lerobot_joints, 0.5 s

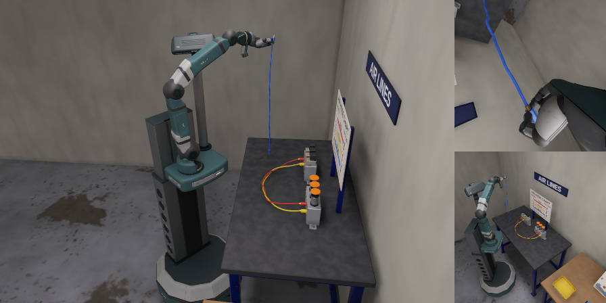R joints -79 -13 77 37 -115, 191 479 723, 70 71 9, -61 66 -44, 3, tips 19 34 105, 19 58 107, 6 45 63. Torso joints 620. Base. Camera 1401 -788 1190, -67 52 -53, 63 77 -5
{"j1.pos": -78.9, "j2.pos": -12.6, "j3.pos": 77.0, "j4.pos": 36.8, "j5.pos": -114.6, "grip.pos": 3, "thumb_x.pos": 18.5, "thumb_y.pos": 34.0, "thumb_z.pos": 105.3, "index_x.pos": 18.7, "index_y.pos": 58.1, "index_z.pos": 107.4, "middle_x.pos": 6.4, "middle_y.pos": 45.2, "middle_z.pos": 62.9, "t1.pos": 620.1, "forward.pos": 0.0, "left.pos": 0.0, "turn_left.pos": 0.0}

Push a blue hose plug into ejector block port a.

{"j1.pos": -78.9, "j2.pos": -12.6, "j3.pos": 77.0, "j4.pos": 36.9, "j5.pos": -114.6, "grip.pos": 0, "thumb_x.pos": 19.5, "thumb_y.pos": 48.1, "thumb_z.pos": 98.3, "index_x.pos": 22.7, "index_y.pos": 39.1, "index_z.pos": 93.4, "middle_x.pos": 6.5, "middle_y.pos": 45.2, "middle_z.pos": 63.0, "t1.pos": 620.2, "forward.pos": 0.0, "left.pos": 0.0, "turn_left.pos": 0.0}
